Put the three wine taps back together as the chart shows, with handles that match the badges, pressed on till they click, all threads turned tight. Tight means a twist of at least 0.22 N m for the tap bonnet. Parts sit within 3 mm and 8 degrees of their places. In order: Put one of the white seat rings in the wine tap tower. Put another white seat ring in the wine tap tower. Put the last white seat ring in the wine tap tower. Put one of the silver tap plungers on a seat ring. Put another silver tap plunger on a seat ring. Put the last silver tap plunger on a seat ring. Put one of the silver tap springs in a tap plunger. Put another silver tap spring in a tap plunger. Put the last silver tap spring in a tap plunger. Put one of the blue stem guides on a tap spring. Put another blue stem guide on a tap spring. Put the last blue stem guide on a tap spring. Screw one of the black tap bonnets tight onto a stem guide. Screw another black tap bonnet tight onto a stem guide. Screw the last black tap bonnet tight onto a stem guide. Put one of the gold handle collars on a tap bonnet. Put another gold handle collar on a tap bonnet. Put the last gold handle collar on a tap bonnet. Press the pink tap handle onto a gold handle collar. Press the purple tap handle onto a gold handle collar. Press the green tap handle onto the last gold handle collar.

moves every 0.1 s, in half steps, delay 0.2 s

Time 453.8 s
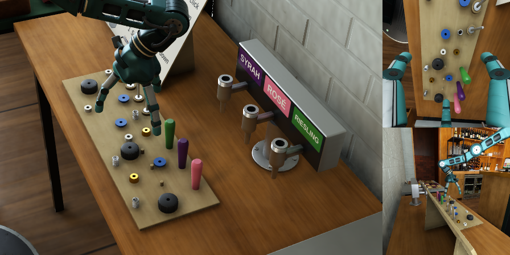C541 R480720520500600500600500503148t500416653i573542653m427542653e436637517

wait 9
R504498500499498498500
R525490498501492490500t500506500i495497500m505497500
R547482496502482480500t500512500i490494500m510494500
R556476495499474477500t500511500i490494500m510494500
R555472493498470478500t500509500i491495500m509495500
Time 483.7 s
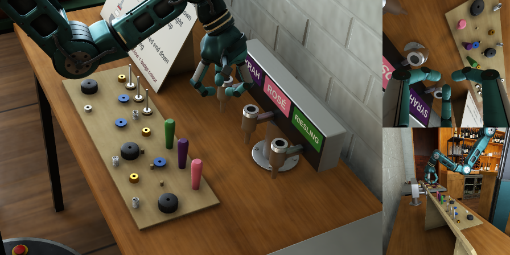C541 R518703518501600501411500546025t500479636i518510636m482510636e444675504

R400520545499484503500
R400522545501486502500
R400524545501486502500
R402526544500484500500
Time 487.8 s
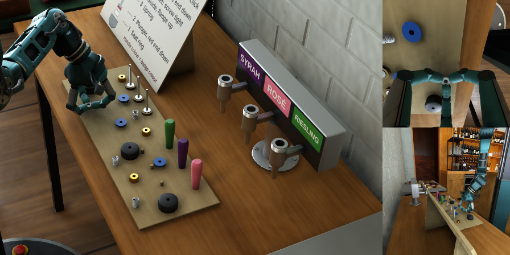C541 R448742550500600500400500506013t500485636i513507635m487507635e410683488

R571424455500512500500
R579434449499512498500
R583442447499512498500
R586448445499514498500
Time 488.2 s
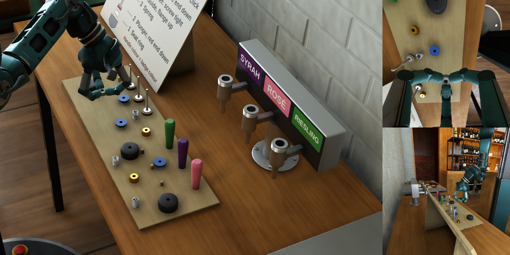C541 R462727541500600501401500515013t500485636i513507635m487507635e409683489

R589452446497514499500
R589454443497512499500
R590456445500512500500
R589458443500514500500
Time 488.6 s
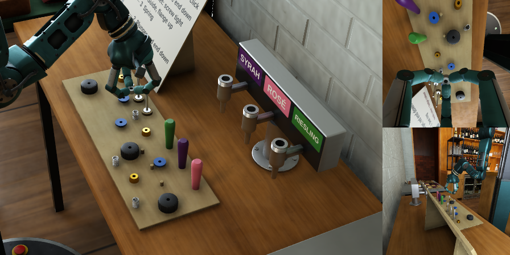C541 R480716529500600500403500524013t500485636i513507635m487507635e416683495

R591460442499514498500
R591462442499512498500
R591464442499512498500
R593466441499512498500
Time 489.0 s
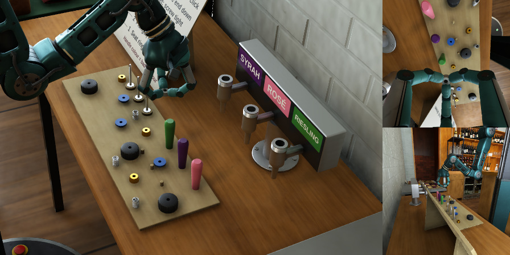C541 R499707516499600501406499533013t500485636i513507635m487507635e429681499

R594468442499514498500
R594468442499514498500
R593470441499512498500
R594472440499512498500
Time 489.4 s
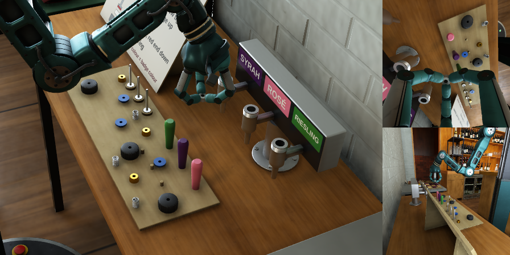C541 R519701504500600500409500542013t500485636i513507635m487507635e447675499

R594476440499514498500
R594482440500514500500
R594490440499512498500
R588502444499512498500
